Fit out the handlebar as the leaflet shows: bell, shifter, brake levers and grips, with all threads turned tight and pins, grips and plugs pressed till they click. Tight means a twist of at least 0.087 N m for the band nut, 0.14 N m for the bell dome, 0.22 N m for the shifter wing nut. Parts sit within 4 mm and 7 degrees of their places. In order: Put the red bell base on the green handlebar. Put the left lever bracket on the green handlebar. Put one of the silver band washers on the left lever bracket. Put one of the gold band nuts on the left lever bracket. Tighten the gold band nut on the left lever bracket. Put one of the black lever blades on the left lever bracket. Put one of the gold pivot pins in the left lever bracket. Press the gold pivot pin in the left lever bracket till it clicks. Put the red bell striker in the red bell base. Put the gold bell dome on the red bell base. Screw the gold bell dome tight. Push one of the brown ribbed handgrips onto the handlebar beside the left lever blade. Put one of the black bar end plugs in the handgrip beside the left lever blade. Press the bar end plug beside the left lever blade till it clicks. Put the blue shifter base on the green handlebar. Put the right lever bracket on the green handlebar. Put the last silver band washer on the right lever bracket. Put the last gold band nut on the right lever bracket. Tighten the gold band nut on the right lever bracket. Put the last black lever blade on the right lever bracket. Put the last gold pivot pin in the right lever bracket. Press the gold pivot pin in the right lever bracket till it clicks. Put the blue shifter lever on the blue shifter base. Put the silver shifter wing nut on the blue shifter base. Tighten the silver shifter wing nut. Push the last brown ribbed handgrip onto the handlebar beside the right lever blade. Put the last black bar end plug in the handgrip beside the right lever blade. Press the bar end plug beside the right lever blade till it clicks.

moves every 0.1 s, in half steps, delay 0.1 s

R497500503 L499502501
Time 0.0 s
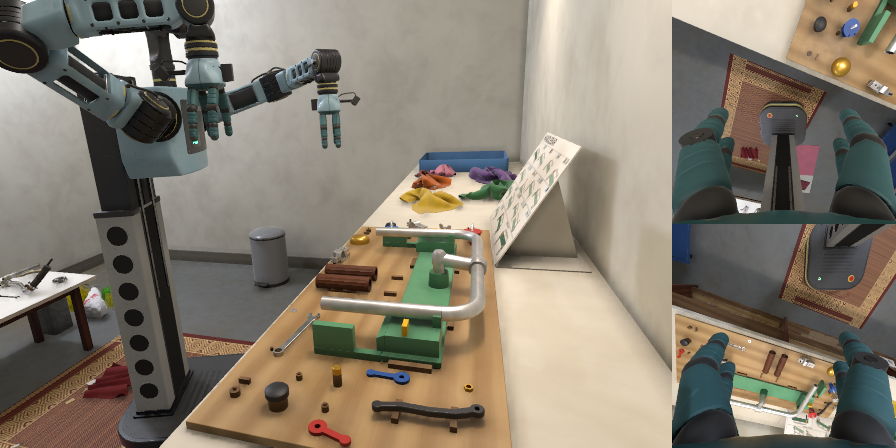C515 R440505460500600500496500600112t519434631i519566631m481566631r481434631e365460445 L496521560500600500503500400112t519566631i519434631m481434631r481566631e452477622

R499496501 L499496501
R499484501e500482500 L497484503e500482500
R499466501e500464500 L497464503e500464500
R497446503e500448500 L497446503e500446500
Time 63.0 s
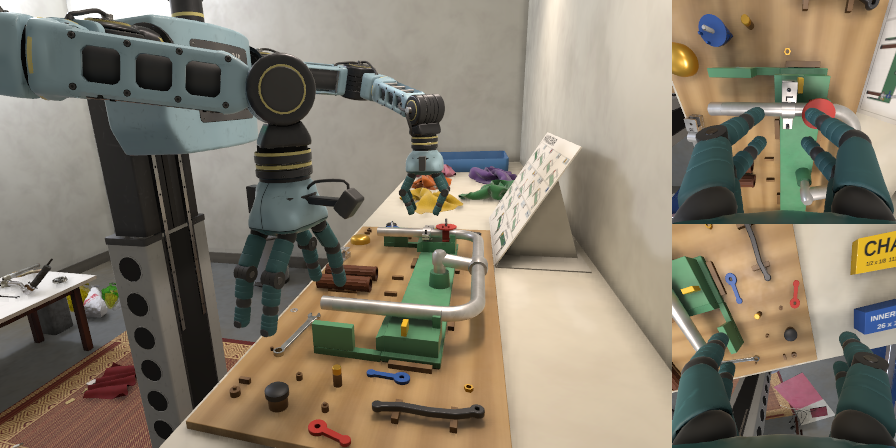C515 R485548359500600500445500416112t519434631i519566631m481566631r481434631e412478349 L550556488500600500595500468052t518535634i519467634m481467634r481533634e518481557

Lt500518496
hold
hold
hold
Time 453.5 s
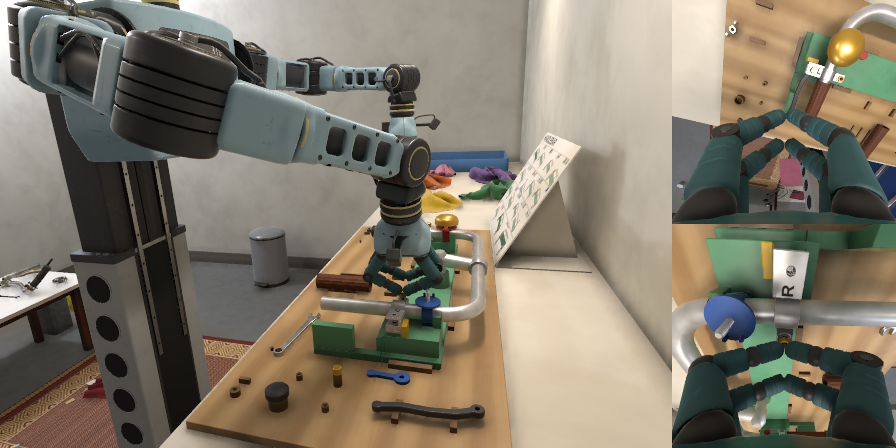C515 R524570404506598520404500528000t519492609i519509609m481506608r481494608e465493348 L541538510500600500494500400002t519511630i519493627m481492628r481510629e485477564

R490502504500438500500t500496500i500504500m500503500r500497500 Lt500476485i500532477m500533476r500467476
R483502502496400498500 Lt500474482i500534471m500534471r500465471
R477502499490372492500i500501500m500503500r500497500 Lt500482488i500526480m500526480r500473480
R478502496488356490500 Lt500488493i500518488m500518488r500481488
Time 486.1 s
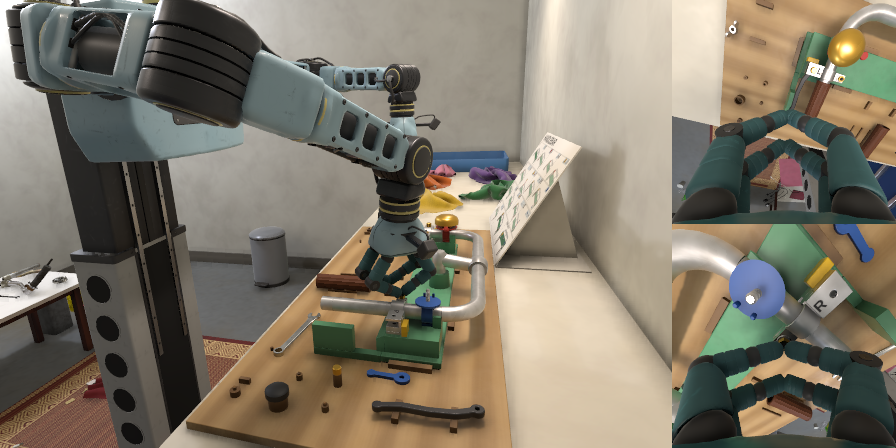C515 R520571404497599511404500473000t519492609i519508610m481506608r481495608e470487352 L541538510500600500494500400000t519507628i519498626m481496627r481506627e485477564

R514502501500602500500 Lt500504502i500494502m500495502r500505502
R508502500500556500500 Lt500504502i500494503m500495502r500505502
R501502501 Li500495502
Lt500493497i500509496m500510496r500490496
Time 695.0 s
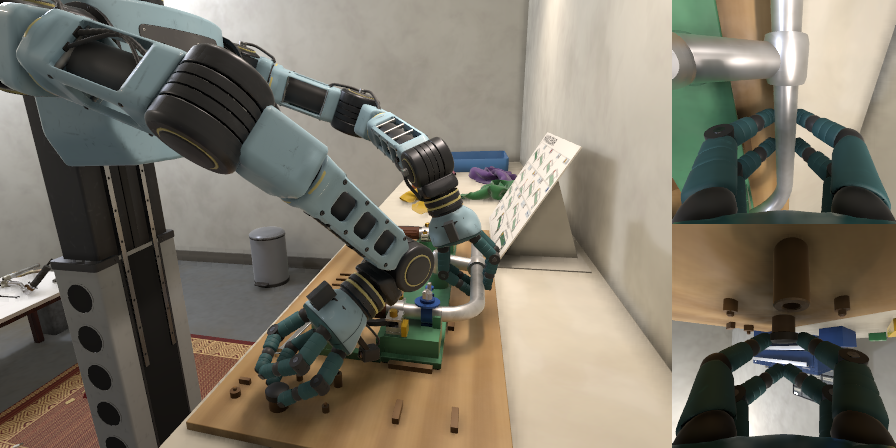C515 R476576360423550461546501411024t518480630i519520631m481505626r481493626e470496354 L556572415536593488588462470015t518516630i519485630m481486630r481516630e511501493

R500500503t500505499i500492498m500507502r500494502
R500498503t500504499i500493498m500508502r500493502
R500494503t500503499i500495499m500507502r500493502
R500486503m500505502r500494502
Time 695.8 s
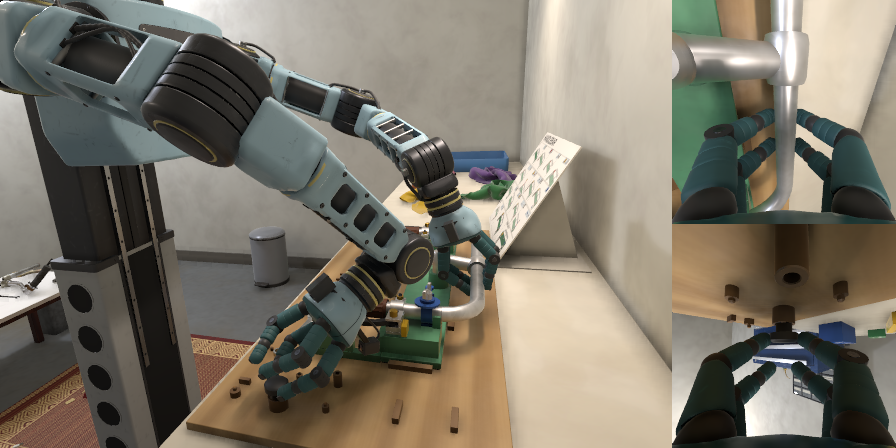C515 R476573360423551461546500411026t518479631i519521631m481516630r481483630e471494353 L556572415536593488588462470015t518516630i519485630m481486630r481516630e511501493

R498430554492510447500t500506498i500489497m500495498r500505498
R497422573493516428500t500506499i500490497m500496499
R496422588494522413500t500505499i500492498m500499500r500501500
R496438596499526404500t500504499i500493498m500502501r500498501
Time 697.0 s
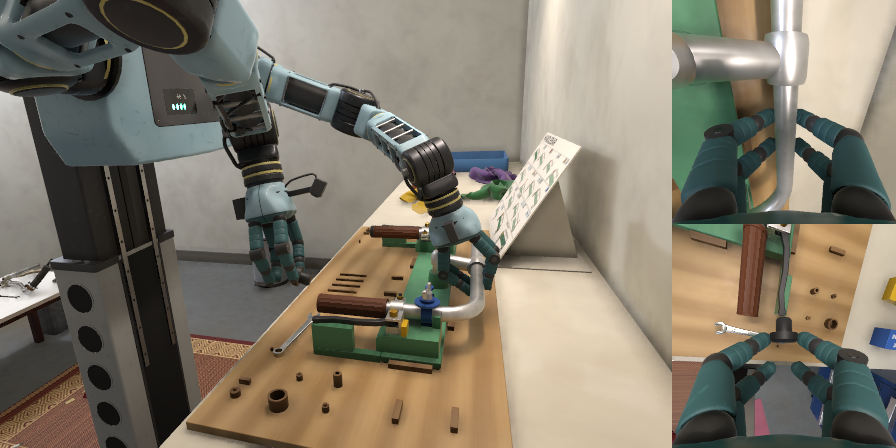C515 R477556397521595476483479404026t518479631i519521631m481515630r481483630e468471343 L556572415536593488588462470015t518516630i519485630m481486630r481516630e511501493

R496592549519514458500t500502500i500496499e518584543
R497588535514508471500m500502501r500498501
R496572522509504481500
R497546514r500499500
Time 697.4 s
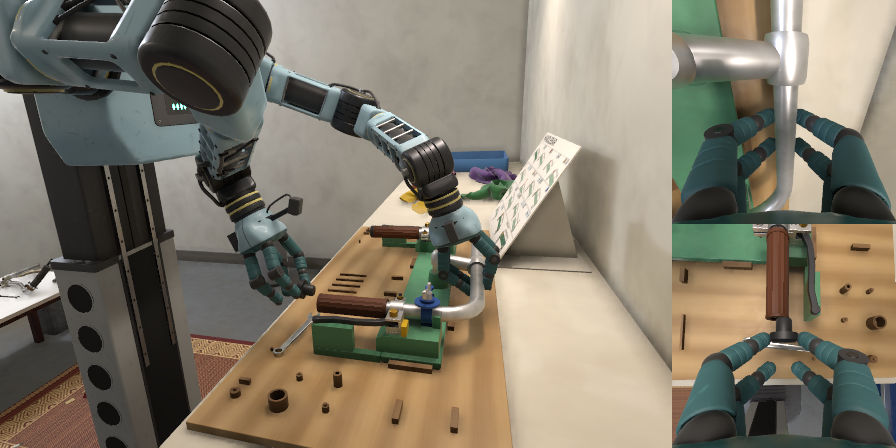C515 R478568406543588483470496405027t518479631i519521631m481516630r481483630e473484352 L556572415536593488588462470015t518516630i519485630m481486630r481516630e511501493

Ri500497499m500501500r500499500
hold
Rt500502499
Rm500501500
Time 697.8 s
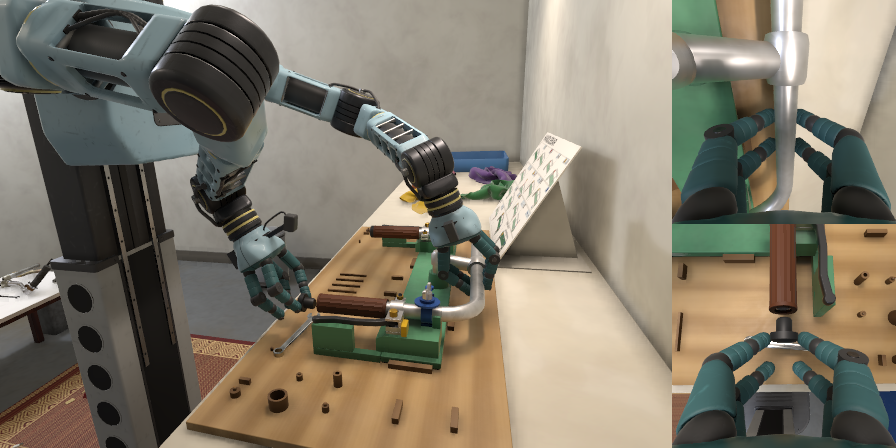C515 R477573407547587484469500405027t518479632i519522631m481518631r481481631e473489354 L556572415536593488588462470015t518516630i519485630m481486630r481516630e511501493

Rr500499500
Rt500503499i500495499m500499500r500501500
Rt500505499i500491498m500495499r500505499
Rt500507498i500489497m500493498r500507498
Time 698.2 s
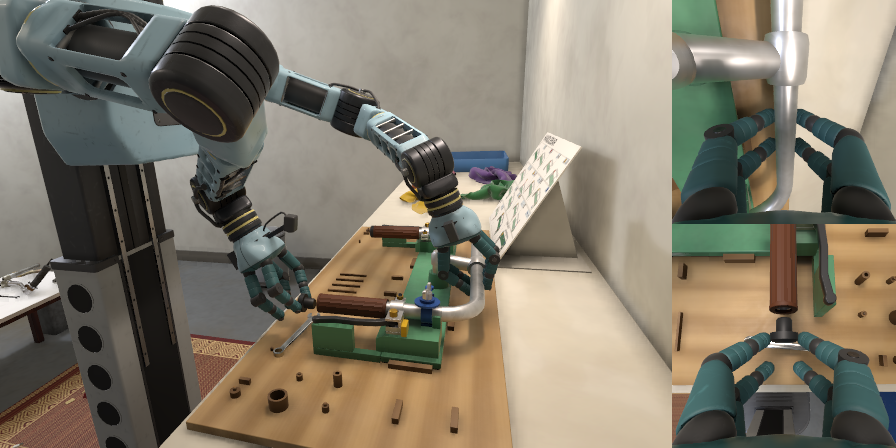C515 R477573407547587485469500405027t518479631i519522631m481518631r481481631e473489354 L556572415536593488588462470015t518516630i519485630m481486630r481516630e511501493

hold
Rt500505499i500492498m500499499r500501499
Rt500504499i500494498m500502500r500498500
Rt500503499i500495499m500503501r500496501
Ri500496499m500503501
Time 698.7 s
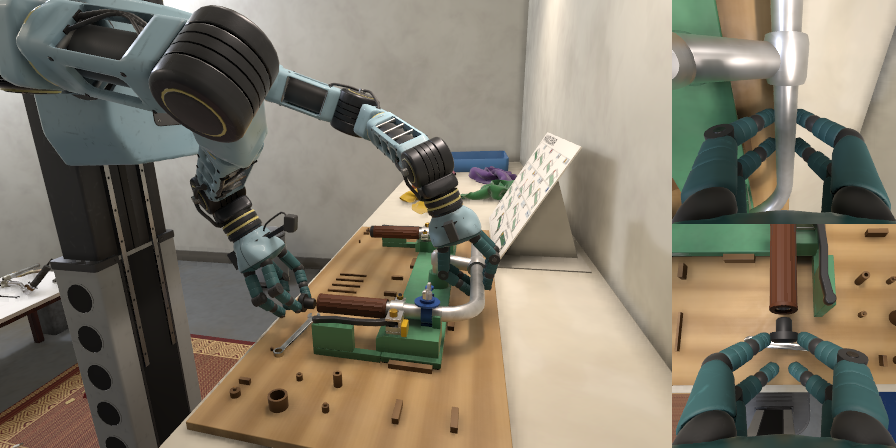C515 R477573407547587485469500405026t518479631i519521631m481513629r481486629e473489354 L556572415536593488588462470015t518516630i519485630m481486630r481516630e511501493

Rt500502499m500503501r500497501
hold
Rt500504499i500493498m500499500r500501500
R501502501499500499500t500507498i500489497m500495498r500506498 Lt500479491i500531482m500534477r500464477
R504502502499500496500t500508498i500487496m500492497r500508497
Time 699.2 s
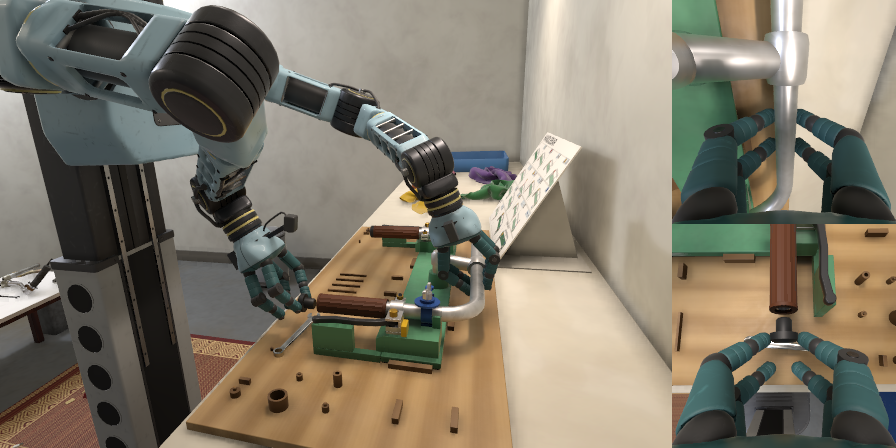C515 R477573407547587485469500405026t518479631i519521631m481516630r481483630e473489354 L556572415536593488588462470015t518516630i519485630m481486630r481516630e511501493

R508502500497500494500i500488496m500494498r500506498
R511502501498500491500t500506499i500490497m500499500r500501500
R513502499498500491500t500504499i500492498m500503501r500497501
R513502499i500494498m500505502r500495502
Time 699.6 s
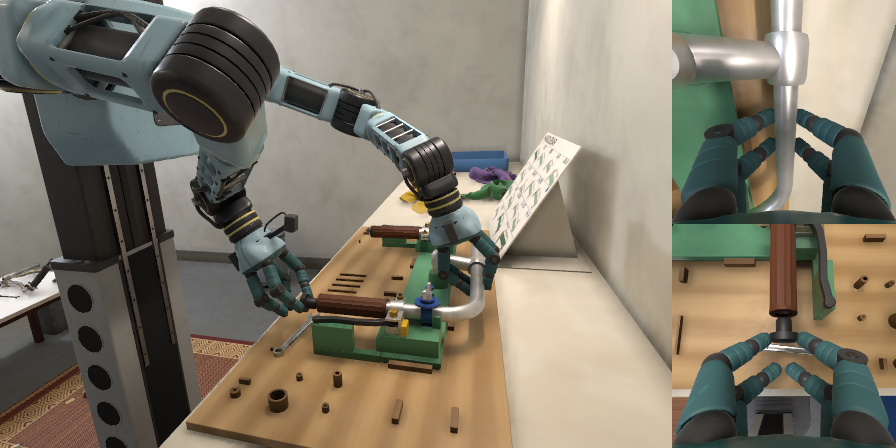C515 R478573407550585484469500405025t518480631i519521631m481510628r481489628e473489355 L556572415536593488588462470015t518516630i519485630m481486630r481516630e511501493

R511502501t500503500i500495499m500505502r500495502
R510502499i500496499m500504501r500496501
R508502500t500502500m500503501r500497501
R507502499i500496499m500503501r500497501
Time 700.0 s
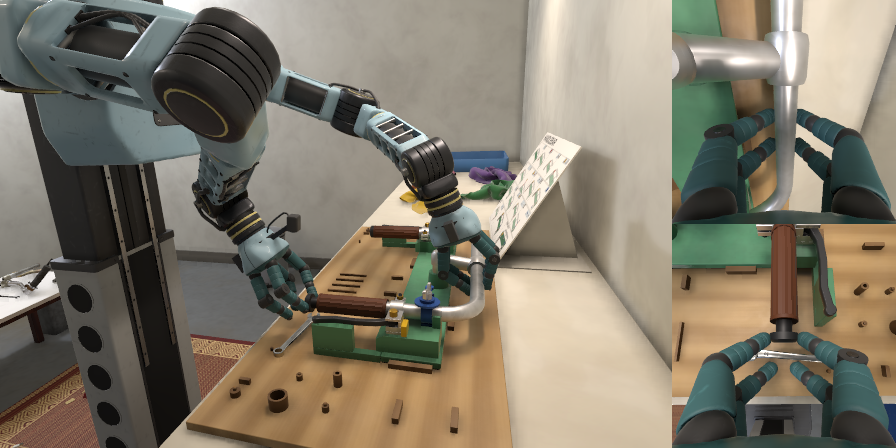C515 R480573406552584483469500405026t518479632i519521631m481515630r481484630e473489355 L556572415536593488588462470015t518516630i519485630m481486630r481516630e511501493

Ri500497499
hold
hold
Rr500499500
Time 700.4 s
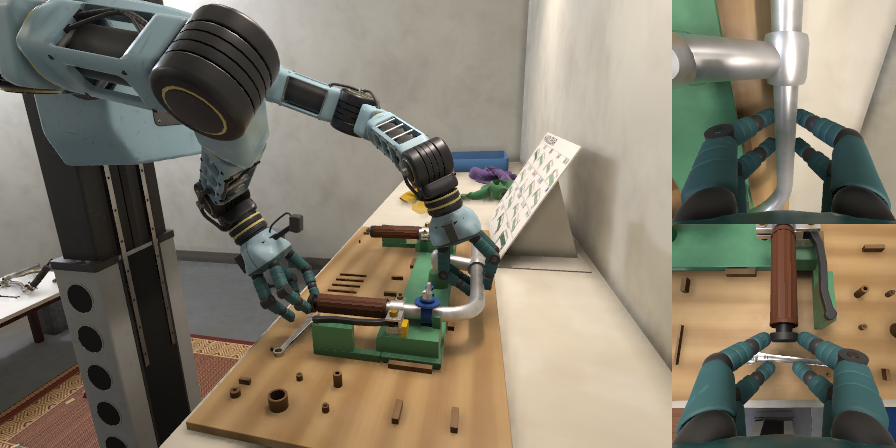C515 R481573406552584483469500405026t518479632i519522631m481517631r481481631e473489355 L556572415536593488588462470015t518516630i519485630m481486630r481516630e511501493

Rm500501500
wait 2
R503502503
R504502502t500502499
R508502500
R510502499
R511502498m500499500r500501500
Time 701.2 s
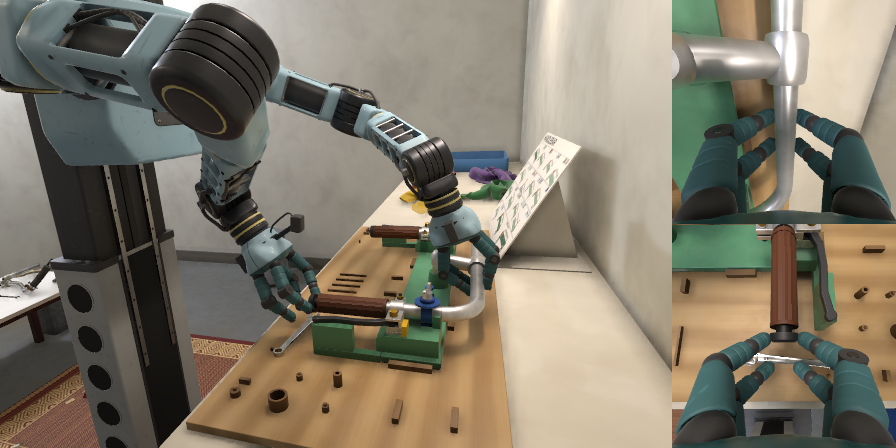C515 R482573406552584483469500405027t518479631i519522631m481518631r481481631e473488354 L556572415536593488588462470015t518516630i519485630m481486630r481516630e511501493

R510502499t500504499i500493498m500496499r500503499
Rt500505499i500491498m500495499r500505499
hold
Ri500493498m500498499r500502499
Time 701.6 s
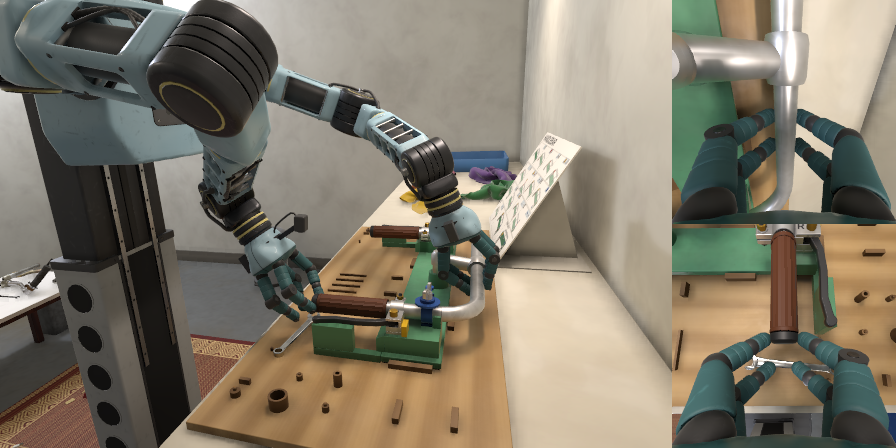C515 R483573405552584483469500405026t518479631i519521631m481515630r481483630e473488354 L556572415536593488588462470015t518516630i519485630m481486630r481516630e511501493

Rt500503499i500494499m500501500r500499500
Ri500495499m500502500r500498500
Rm500503501r500497501
Rt500502500i500497500
Rt500501500i500499500m500499500r500501500
Rt500499500i500501500m500499500r500501500
Rt500497500i500503500m500502500r500498500
Rt500495500i500505500m500505500r500495500
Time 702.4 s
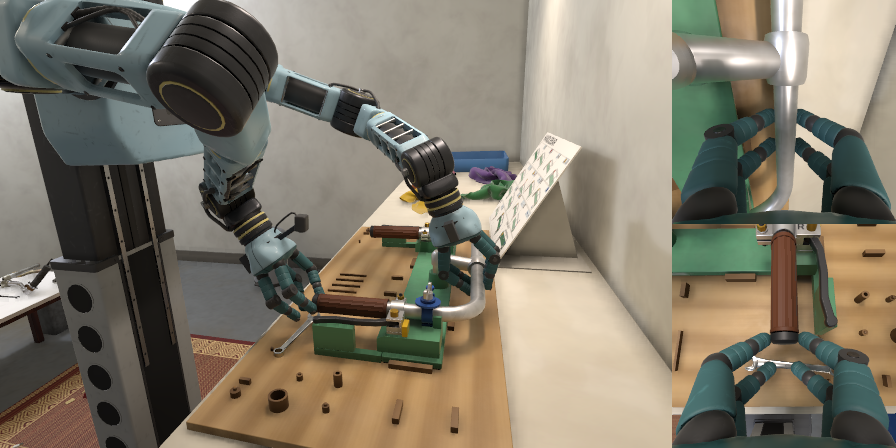C515 R483573405552584483469500405027t518479631i519522632m481515630r481484630e473488354 L556572415536593488588462470015t518516630i519485630m481486630r481516630e511501493

hold
Rt500498500i500501500m500506500r500495500
Rm500505500r500496500
Rm500505501r500496501
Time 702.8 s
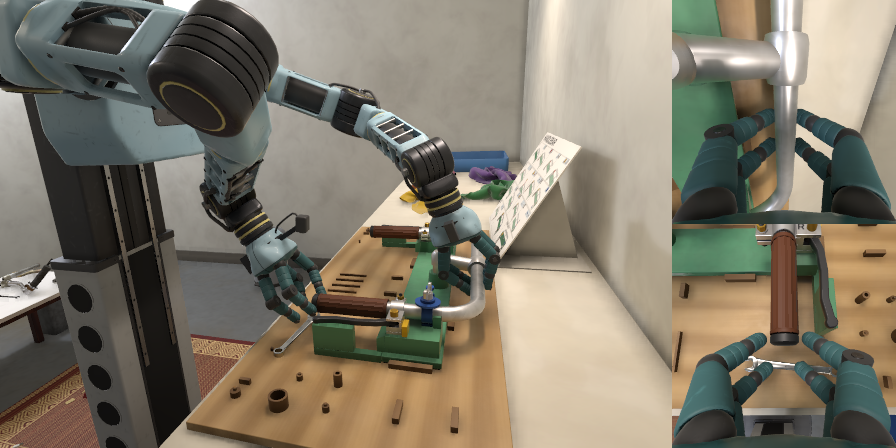C515 R484574405552584483469500405036t518474631i519527632m481520630r481479630e473488354 L556572415536593488588462470015t518516630i519485630m481486630r481516630e511501493

hold
hold
R496500504i500500499m500501500
R491500505500500503500r500499500
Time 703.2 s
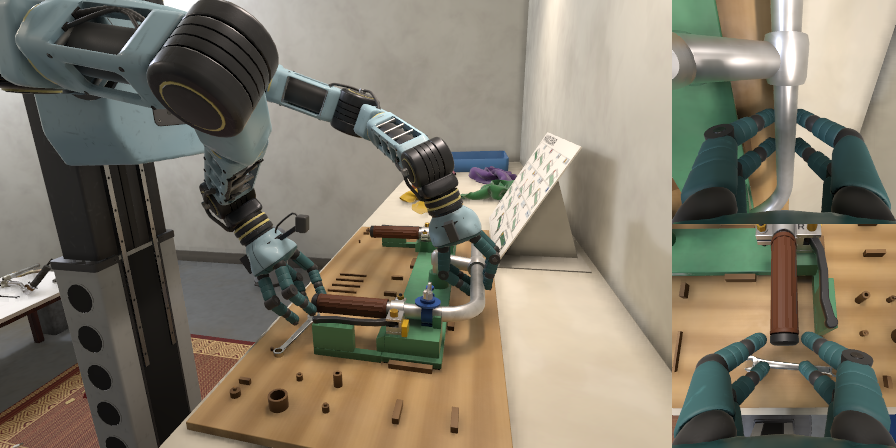C515 R484574405552584483469500405036t518474631i519526632m481525631r481475631e473488354 L556572415536593488588462470015t518516630i519485630m481486630r481516630e511501493

R485500508501500504500
R481502509501500507500
R483502508501500507500
R485502508503500506500
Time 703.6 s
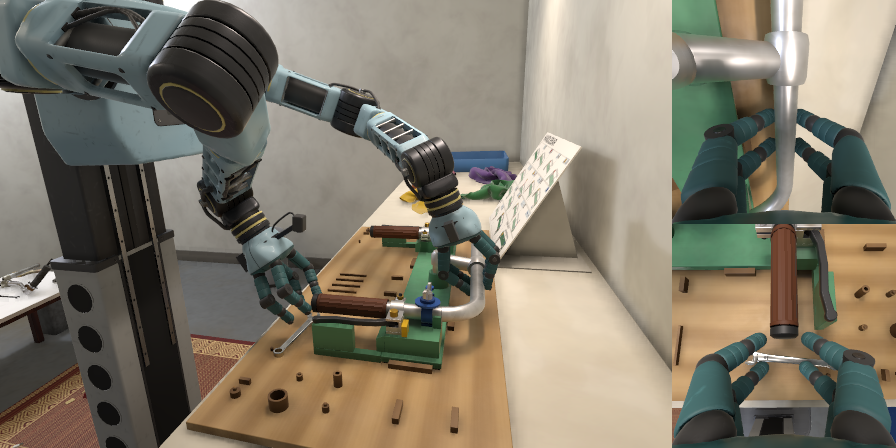C515 R481573406550585484469500405035t518474631i519526631m481525631r481475631e473488354 L556572415536593488588462470015t518516630i519485630m481486630r481516630e511501493

R490502507501500504500
hold
hold
hold
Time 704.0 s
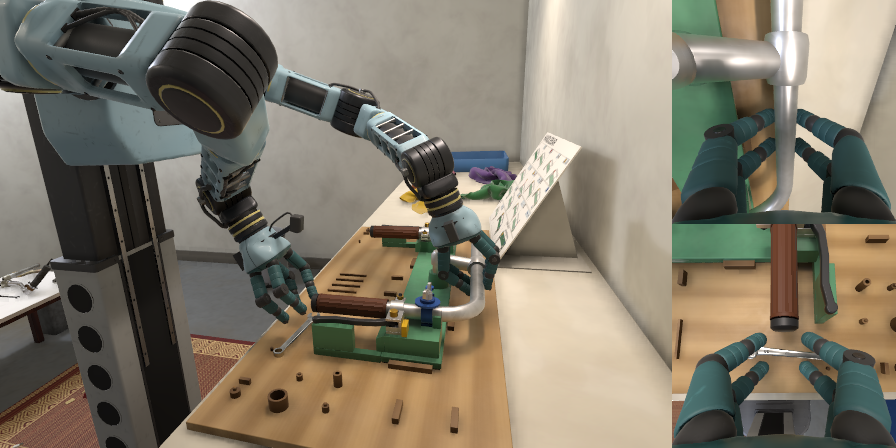C515 R480573406548587484469500405035t518474631i519526631m481525631r481474631e473488354 L556572415536593488588462470015t518516630i519485630m481486630r481516630e511501493

hold
Rt500505500i500496500m500495500r500505500
hold
Rt500505500i500496500m500495500r500505500
Rt500505500i500496500m500495500r500505500
Rt500505500i500496500m500495500r500505500
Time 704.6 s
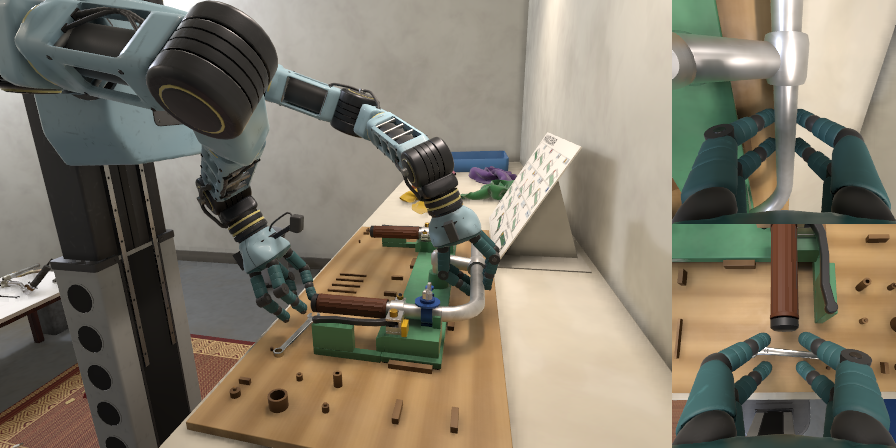C515 R480573406548587484469500405027t518479631i519522631m481521631r481479631e473488354 L556572415536593488588462470015t518516630i519485630m481486630r481516630e511501493

Rt500505500i500496500m500495500r500505500
Rt500505500i500496500m500495500r500505500
Rt500505500i500496500m500495500r500505500
Rt500505500i500496500m500495500r500505500
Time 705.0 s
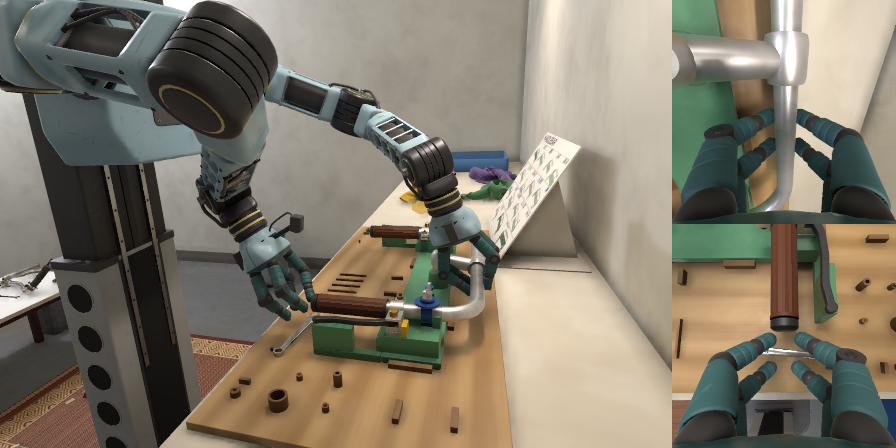C515 R480573406548587484469500405017t518485631i519518631m481515631r481484631e473488354 L556572415536593488588462470015t518516630i519485630m481486630r481516630e511501493

Rt500505500i500496500m500495500r500505500
Rt501505500i500496500m500495500r500505500
Rt501505500i500496500m500495500r500505500
Rt500504500i500496500m500495500r500505500
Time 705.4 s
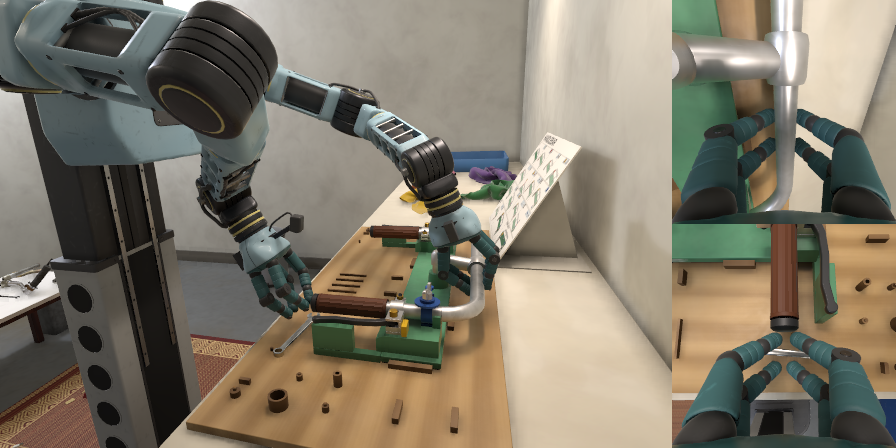C515 R480573406548587484469500405006t518492631i519513631m481510631r481490631e473488354 L556572415536593488588462470015t518516630i519485630m481486630r481516630e511501493

Ri500496500m500496500r500504500
Ri500496501
Rt500501500i500496500
Ri500495500r500503499
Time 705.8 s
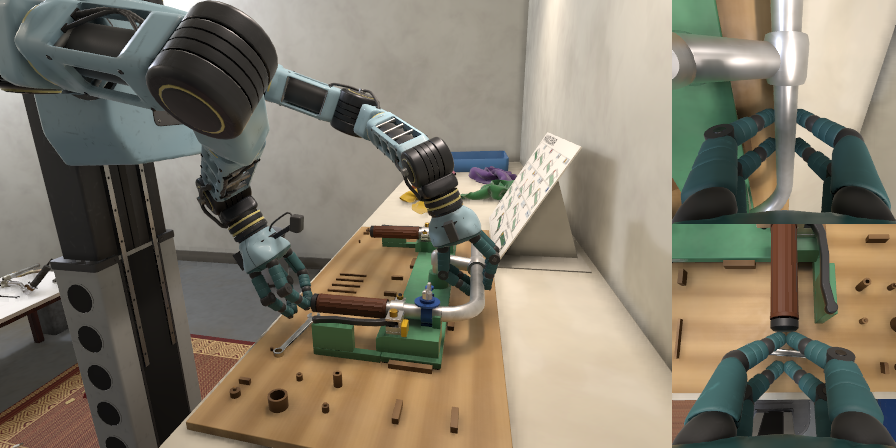C515 R480573406548587484469500405000t518495631i519510631m481507632r481493632e473488354 L556572415536593488588462470015t518516630i519485630m481486630r481516630e511501493

Rt500505498i500494497m500492496r500508496
Rt500507497i500492496m500489495r500511495
Rt500504499i500496498m500494498r500506498
Rt500503498m500494497r500507497
Rm500494498r500506498
R501500501i500496498m500495497
R506500500i500495498m500494497r500507497 Lt500480492i500531483m500535476
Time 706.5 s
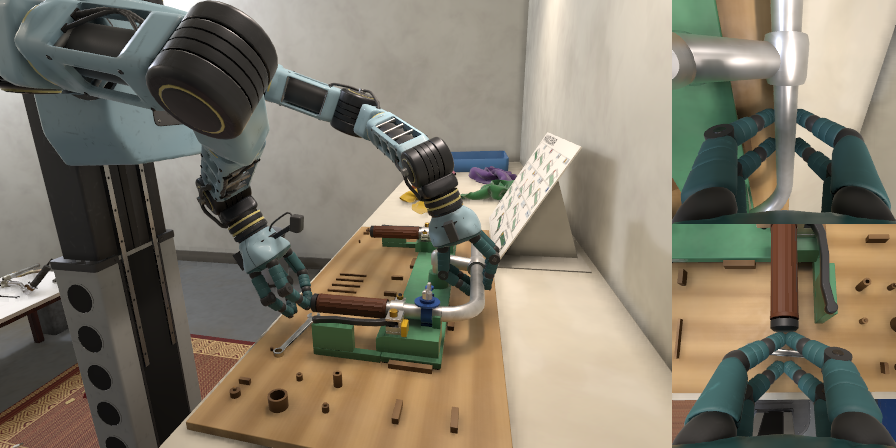C515 R480573406548587484469500405000t518496631i519508631m481506632r481494632e473488354 L556572415536593488588462470015t518516630i519485630m481486630r481516630e511501493

R508502500
R510502499r500506497
R513502499t500507497i500490495m500488494r500512494
R514502498t500518490i500473484m500472482r500528482
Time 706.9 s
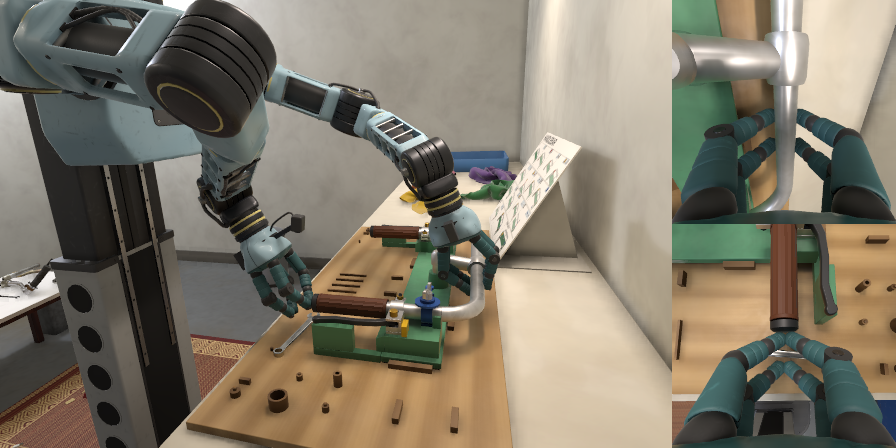C515 R480573406547587484469500405000t518496631i519508631m481506631r481494632e472488353 L556572415536593488588462470015t518516630i519485630m481486630r481516630e511501493

R514502498t500527481i500461468m500460466r500540466
Rt500528479i500459465m500458463r500542462
R514502501r500541463
Ri500460466
